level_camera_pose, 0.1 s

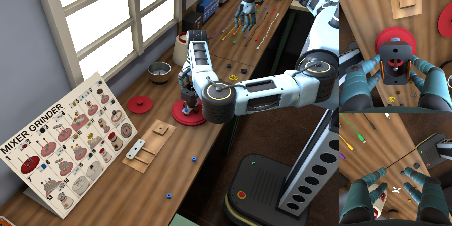R 381 614 1255, 0 100 0, 44 0 -90, 36, tips 19 -26 131, 19 26 131, -19 26 131, -19 -26 131. L 92 672 821, 0 100 0, -77 0 63, 51, tips 19 33 130, 19 -34 131, -19 -33 131, -19 34 131. Base. Camera 815, 0 70 71, 100 0 0
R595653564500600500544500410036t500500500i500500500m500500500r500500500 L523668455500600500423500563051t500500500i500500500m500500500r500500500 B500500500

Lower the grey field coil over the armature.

L523669455500600500423500563036t500469490i500547478m500547478r500453478
